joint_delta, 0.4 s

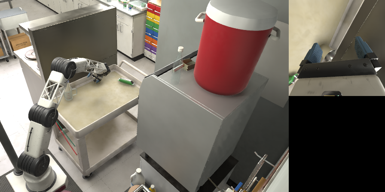R joints -24 34 10 82 47 68 -46, 861 515 943, -34 59 -73, -59 48 66, 94. Camera -148 -1132 2343, 56 52 -65, 72 -70 6

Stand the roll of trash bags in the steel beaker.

R499549470437355452842500
